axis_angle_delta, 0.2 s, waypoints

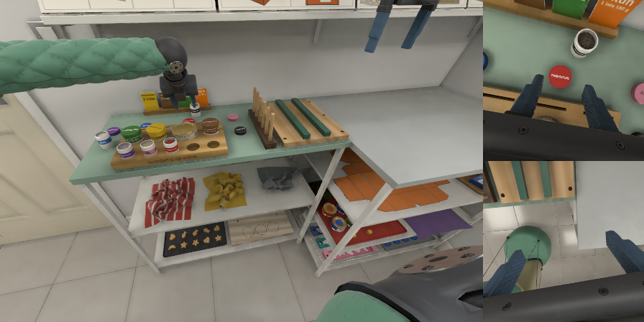R 505 -542 309, 0 0 -100, 0 -100 0, 110. L 822 -54 95, 49 -7 -87, -14 -99 0, 54. Base. Camera 138 -32 397, 70 -25 -67, -34 -94 0

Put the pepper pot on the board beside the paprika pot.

right position: 0.0 0.0 0.0; rotation: 1.00 -0.06 -0.05 0.1
left position: 4.7 -2.1 -0.7; rotation: -0.26 -0.96 -0.09 0.4
base: 0.0 0.0 0.0
